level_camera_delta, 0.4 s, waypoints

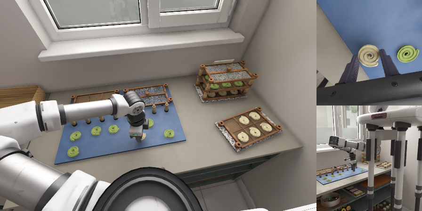R -84 586 310, 0 100 0, 5 0 100, 43. Base. Head -10 50. Camera 1401, 0 77 64, 100 0 0

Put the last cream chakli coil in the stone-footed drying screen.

R645495523500513500498 B500500500
